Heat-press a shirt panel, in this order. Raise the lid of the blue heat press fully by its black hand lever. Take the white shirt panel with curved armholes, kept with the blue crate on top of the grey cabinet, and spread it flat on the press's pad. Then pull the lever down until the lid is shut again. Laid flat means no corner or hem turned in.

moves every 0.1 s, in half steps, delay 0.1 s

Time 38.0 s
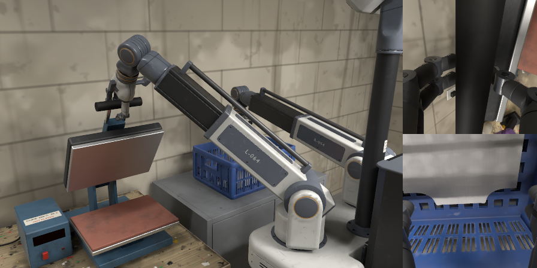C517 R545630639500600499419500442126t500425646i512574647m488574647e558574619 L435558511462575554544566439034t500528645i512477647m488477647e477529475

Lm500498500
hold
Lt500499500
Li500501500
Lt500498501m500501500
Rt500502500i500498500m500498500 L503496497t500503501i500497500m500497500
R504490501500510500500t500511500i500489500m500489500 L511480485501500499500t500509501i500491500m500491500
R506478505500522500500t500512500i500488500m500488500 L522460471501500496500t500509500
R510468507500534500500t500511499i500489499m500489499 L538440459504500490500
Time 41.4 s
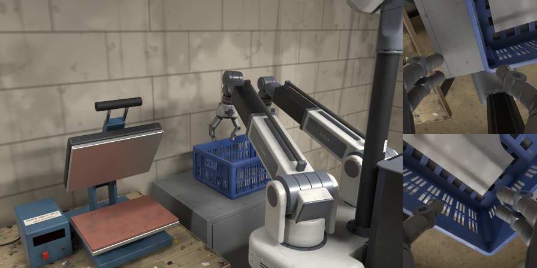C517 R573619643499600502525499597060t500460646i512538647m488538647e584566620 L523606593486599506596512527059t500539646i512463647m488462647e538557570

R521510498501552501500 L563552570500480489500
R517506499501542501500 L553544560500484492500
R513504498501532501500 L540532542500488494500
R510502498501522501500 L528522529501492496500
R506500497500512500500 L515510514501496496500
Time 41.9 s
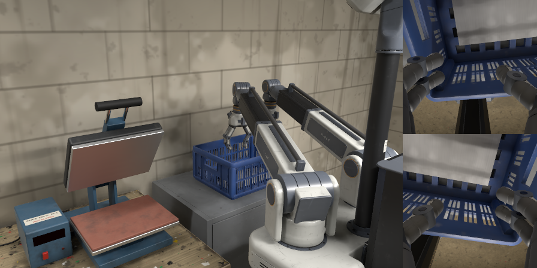C517 R579623643499600503567498574060t500460646i512538647m488538647e588568619 L540621613495600502590504543059t500539646i512463647m488462647e546567588

hold
hold
L500496497
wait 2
R501494496 L500496497
hold
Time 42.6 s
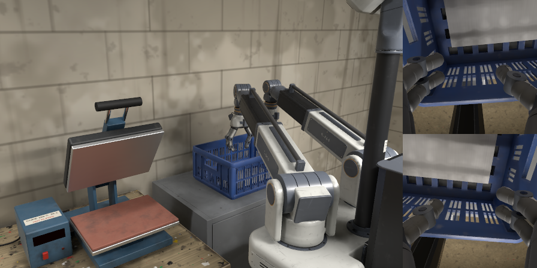C517 R579623643499600503571499571060t500460646i512538647m488538647e589569619 L542623615497600502589502545059t500539646i512463647m488462647e547569590

hold
hold
R500514497 L500514497
R501532499 L501534496
R503552497 L500554494
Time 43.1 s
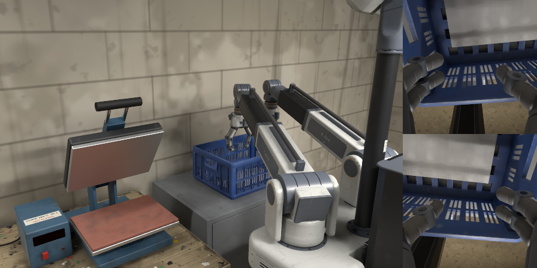C517 R580624643499600503571498571060t500460646i512538647m488538647e589569618 L542623615497600502589502545059t500539646i512463647m488462647e547569590

R504562498 L501566496
R503574497 L501576496
R503580497 L501582496
R503584497 L500586497501502501500
R503584500 L498584496
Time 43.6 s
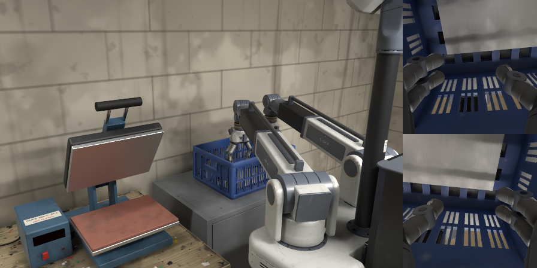C517 R580641643499600503571499571060t500460646i512538647m488538647e590584618 L542642615497600502589502545059t500539646i512463647m488462647e547585589

R501578501 L500578497
R500570500 L500570497
R501556499 L499558499
R500546497 L499546499
R500530497 L499530499
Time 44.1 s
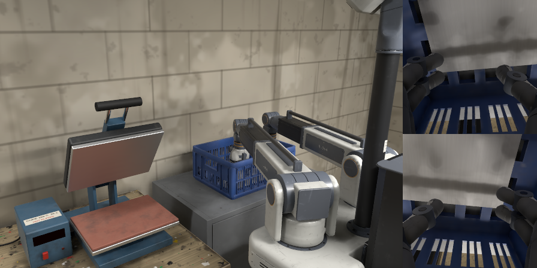C517 R580661643499600503571499571060t500460646i512538647m488538647e590601618 L541662615496600502590502544059t500539646i512463647m488462647e547602588

R499518499 L500518497
R501508499 L500508497
hold
hold
R499496499
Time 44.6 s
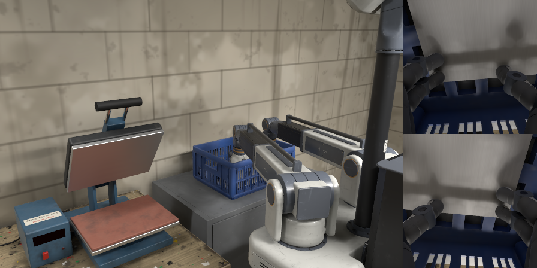C517 R580667643499600503571499571060t500460646i512538647m488538647e590605618 L541667615496600503590502544060t500539645i512463647m488462647e547606588

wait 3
R501500499 L501500499
R501502499
R501504499500502500500 L500502497499500499500m500499500
R499502499
R499502499
R499502499 Lm500499500
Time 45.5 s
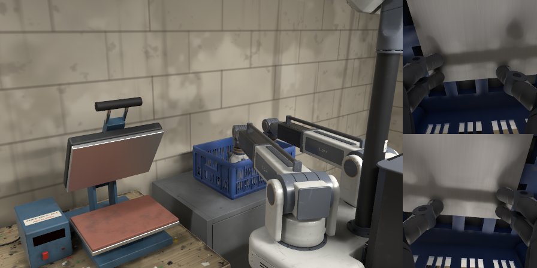C517 R580667643499600503571499570060t500461646i512538647m488538647e590606618 L541667615497600502590502544060t500539645i512463647m488462647e546606589

hold
R501502499
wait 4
Li500499500
hold
hold
R497502497t500505500i500495500m500495500 Lt500495500i500505500m500505500
R493502493
R488502489t500505500i500495500 Li500505500
R488502489t500505500i500495500m500495500 Lt500495500i500505500m500505500
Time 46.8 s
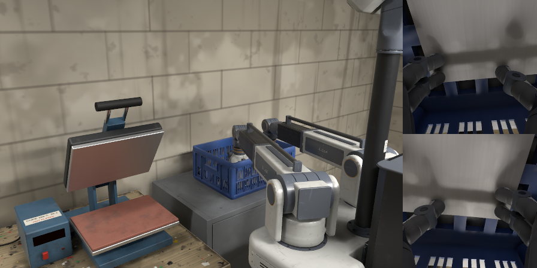C517 R580668643499600503571499570054t500463645i512535647m488536646e590606618 L541667615497600502590501544056t500538645i512465647m488464646e546606588

R487502491t500504500i500495500m500495500 Lt500495500i500505500m500505500
R487502491t500504500i500495500m500495500 Lt500495500i500505500
R485502489t500504500i500495500m500495500 Lt500495500i500506500m500505500
R487502488t500504501i500495500m500495500 Lt500495500i500506500m500505500
R487502488t500504501i500495500 Lt500495500i500506500
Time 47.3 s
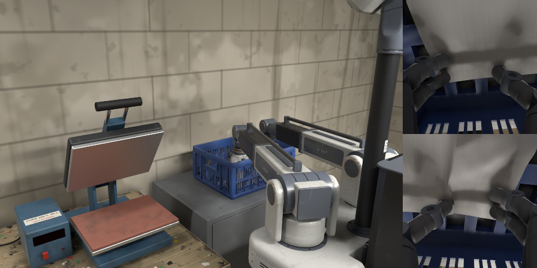C517 R577668641499600503571499570041t500471645i512529647m488531646e587606616 L541667615497600502590501544047t500534646i512470647m488469646e546606588

R485502489t500503501i500495500m500495500 L499500499t500495500i500506500m500505500
R485502489t500504501i500495500 Lt500495500i500506500m500504500
R487502491t500504501i500495500m500496500 L499502499t500495500i500506500m500504500
R488502489t500503501i500495500m500496501 Lt500495500i500506500m500504500
R487502488t500504501i500495500m500496501 Lt500495500i500506500m500504501
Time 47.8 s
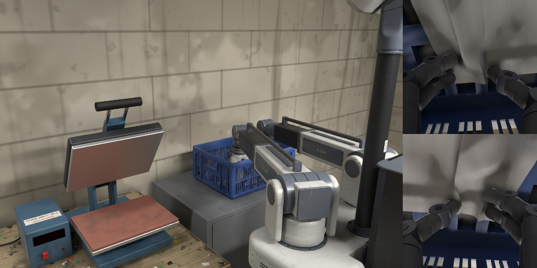C517 R574668639499600503571499570025t500481645i512521647m488525646e584606614 L541667615497600502590501544034t500529646i512479647m488476646e546606588

R485502489t500504501i500495500m500496500 Lt500495500i500506500m500504501
R485504489t500504500i500495500m500495500 L499500499t500494500i500506500m500505500
R487502491t500504500i500495500m500495500 Lt500494500i500506500m500505500
R488502489t500504501i500495500m500495500 L500502500t500494500i500506500m500505500
R487502488i500495500m500495500 Lt500494500i500506500m500505500
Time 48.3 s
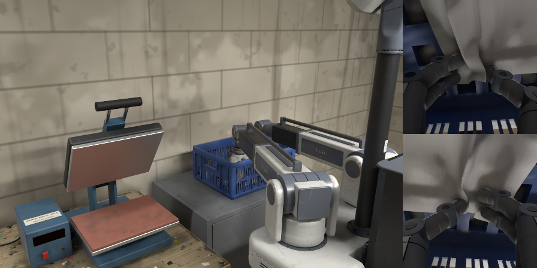C517 R570668636499600503571498570011t500489645i512515647m488519646e582606612 L541667615497600502590501544020t500522646i512487647m488483647e546606589

R487502488t500504501i500494500m500495500 Lt500494500i500506500m500505500
R488502492t500504501i500495500 Lt500494500i500506500m500505500
R494502495t500504501i500494500m500496501 Lt500494500i500506500m500505500
Rt500504500i500494499m500496500 Lt500494500i500506500m500505500
Ri500493499m500495500 Lt500494500m500505500
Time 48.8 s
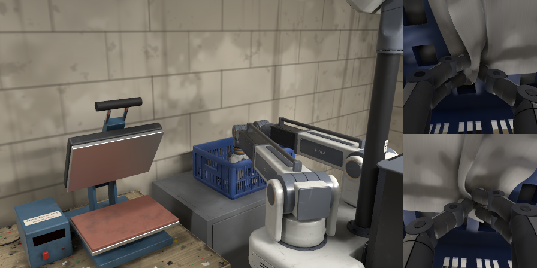C517 R568667634499600504571498570000t500495645i512510647m488514646e580606610 L541667615497600502590501544007t500516646i512495647m488489647e546606589

Rt500501500i500497499m500494500 Lt500494499i500503499m500505500
Rm500494500 L500502497t500493499m500505500
Rm500494499 Lt500493499m500506500
R499502499t500507497i500492497m500494498 Lt500498499m500504499
Rt500519489i500483492m500485493 L499502499t500486493i500512494m500510495
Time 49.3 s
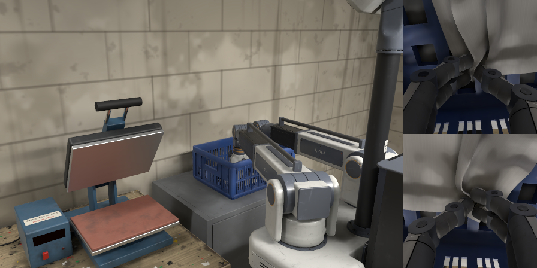C517 R568667634499600504571498570000t500496646i512509648m488510648e580606610 L541667615497600502590501544000t500511646i512497648m488494647e546606588

Rt500529480i500475486m500477487 Lt500474485i500521488m500519489
Rt500531478i500473485m500475486 Lt500467479i500527484m500524485
R501500499t500524482i500478487m500480488
Rt500522483i500483490m500481489
hold
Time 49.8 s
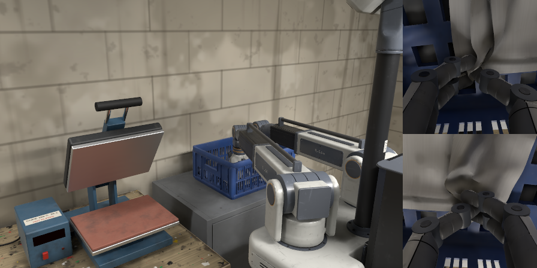C517 R568668634499600503571498570000t500505642i512498643m488503644e580606610 L541667615497600502590502544000t500508645i512499646m488498646e546606589

hold
hold
hold
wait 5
R501494499
R501490499t500514489i500491494m500488493
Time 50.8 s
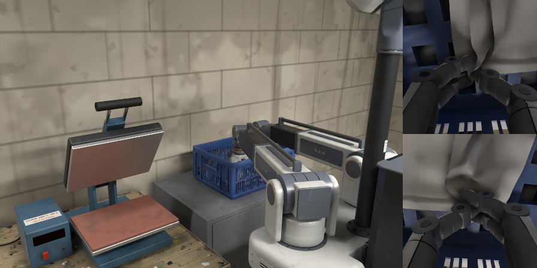C517 R568668634499600503571499570000t500504642i512498643m488503644e580606610 L541667615497600502590502544000t500508645i512499646m488498646e546606589

R500488500t500488501i500514502m500510501
R500486500t500467504i500531504m500524503
R501486499t500460505i500539505m500532503
R500486497 L501498499
R500486497t500478501i500521501m500518500
